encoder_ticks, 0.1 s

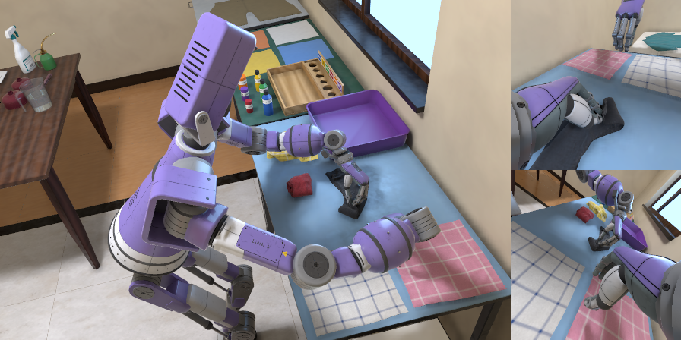R joints 93 25 -58 55 96 -83 -78, 585 -108 854, 0 0 -100, -17 99 0, 48, tips 15 15 124, 21 78 126, 4 79 125, -12 79 122. L joints 54 32 -24 85 74 -67 -11, 525 136 786, -25 -40 -88, -84 54 -1, 0, tips 15 -41 124, 21 -55 126, 4 -53 125, -12 -49 121. Torso joints 405. Base. Camera 302 -881 1876, -6 75 -66, 99 -3 -13
3102,2329,1383,2677,3137,1099,1164,48,15,15,124,21,78,126,4,79,125,-12,79,122,2667,2417,1770,3010,2884,1283,1922,0,15,-41,124,21,-55,126,4,-53,125,-12,-49,121,405,0,0,2048

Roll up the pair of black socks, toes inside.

3102,2329,1383,2676,3137,1099,1164,48,15,15,124,21,78,126,4,79,125,-12,79,122,2670,2418,1772,3010,2889,1281,1914,2,15,-38,124,21,-57,125,4,-57,125,-12,-57,121,405,0,0,2048
